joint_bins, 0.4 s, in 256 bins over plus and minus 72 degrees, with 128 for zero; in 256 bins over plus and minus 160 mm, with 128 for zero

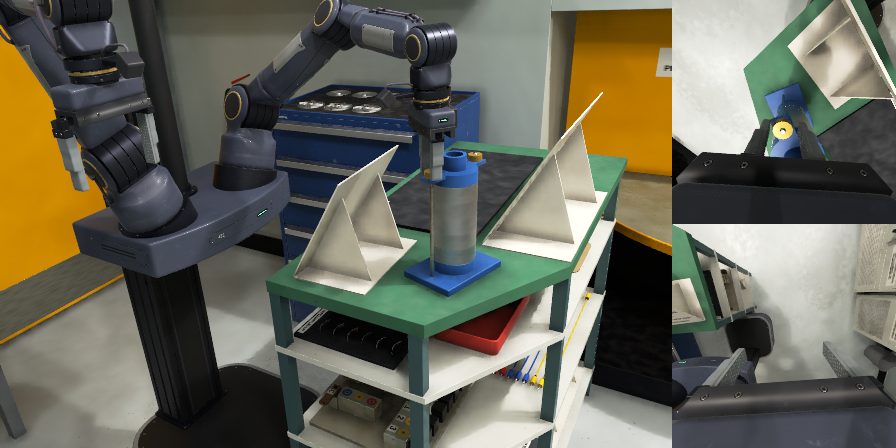R joints 11 -3 -5 90 -19 87 -16, 343 -402 1217, 0 0 -100, 0 -100 0, 110. L joints -13 56 16 49 -32 86 74, 609 62 1093, 0 0 -100, -72 70 0, 40. Torso joints 588. Base. Camera 1024 -864 1453, -52 75 -42, 84 54 -7

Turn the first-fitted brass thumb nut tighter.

128 128 128 128 128 128 128 255 128 128 128 127 128 128 128 0 128 128 128 128
